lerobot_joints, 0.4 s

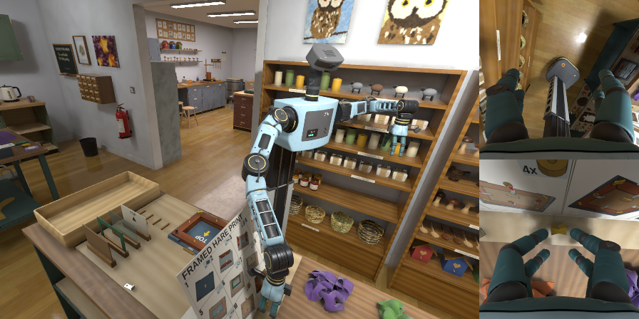R joints 48 53 -71 43 -95 62 46, 466 -528 45, 0 1 -100, -50 87 1, 31, tips 18 -23 131, 19 24 131, -19 24 131, -19 -23 131. L joints 97 99 -82 132 -81 101 -14, 319 368 374, 0 0 -100, 67 -74 0, 112, tips 19 66 131, 19 -66 131, -19 -66 131, -19 66 131. Torso joints 882. Base. Camera 784 -891 787, -75 51 -42, 54 84 4
{"right_j1.pos": 47.6, "right_j2.pos": 53.5, "right_j3.pos": -70.5, "right_j4.pos": 42.8, "right_j5.pos": -94.6, "right_j6.pos": 62.0, "right_j7.pos": 46.1, "right_grip.pos": 28, "right_thumb_x.pos": 18.5, "right_thumb_y.pos": -23.2, "right_thumb_z.pos": 130.8, "right_index_x.pos": 18.6, "right_index_y.pos": 23.8, "right_index_z.pos": 131.2, "right_middle_x.pos": -18.6, "right_middle_y.pos": 23.5, "right_middle_z.pos": 131.4, "right_ring_x.pos": -18.6, "right_ring_y.pos": -23.4, "right_ring_z.pos": 131.1, "left_j1.pos": 96.6, "left_j2.pos": 99.2, "left_j3.pos": -82.3, "left_j4.pos": 132.2, "left_j5.pos": -81.1, "left_j6.pos": 101.1, "left_j7.pos": -14.1, "left_grip.pos": 100, "left_thumb_x.pos": 18.6, "left_thumb_y.pos": 66.1, "left_thumb_z.pos": 131.0, "left_index_x.pos": 18.6, "left_index_y.pos": -66.1, "left_index_z.pos": 131.0, "left_middle_x.pos": -18.6, "left_middle_y.pos": -66.1, "left_middle_z.pos": 131.0, "left_ring_x.pos": -18.6, "left_ring_y.pos": 66.1, "left_ring_z.pos": 131.0, "t1.pos": 882.1, "forward.pos": 0.0, "left.pos": 0.0, "turn_left.pos": 0.0}

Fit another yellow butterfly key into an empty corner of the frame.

{"right_j1.pos": 47.3, "right_j2.pos": 51.5, "right_j3.pos": -70.5, "right_j4.pos": 39.9, "right_j5.pos": -94.6, "right_j6.pos": 60.9, "right_j7.pos": 45.0, "right_grip.pos": 27, "right_thumb_x.pos": 18.5, "right_thumb_y.pos": -23.2, "right_thumb_z.pos": 130.8, "right_index_x.pos": 18.6, "right_index_y.pos": 23.9, "right_index_z.pos": 131.1, "right_middle_x.pos": -18.6, "right_middle_y.pos": 23.1, "right_middle_z.pos": 131.3, "right_ring_x.pos": -18.6, "right_ring_y.pos": -23.5, "right_ring_z.pos": 131.1, "left_j1.pos": 96.6, "left_j2.pos": 99.2, "left_j3.pos": -82.3, "left_j4.pos": 132.2, "left_j5.pos": -81.0, "left_j6.pos": 101.1, "left_j7.pos": -14.1, "left_grip.pos": 100, "left_thumb_x.pos": 18.6, "left_thumb_y.pos": 66.1, "left_thumb_z.pos": 131.0, "left_index_x.pos": 18.6, "left_index_y.pos": -66.1, "left_index_z.pos": 131.0, "left_middle_x.pos": -18.6, "left_middle_y.pos": -66.1, "left_middle_z.pos": 131.0, "left_ring_x.pos": -18.6, "left_ring_y.pos": 66.2, "left_ring_z.pos": 131.0, "t1.pos": 882.1, "forward.pos": -0.1, "left.pos": 0.0, "turn_left.pos": 0.0}
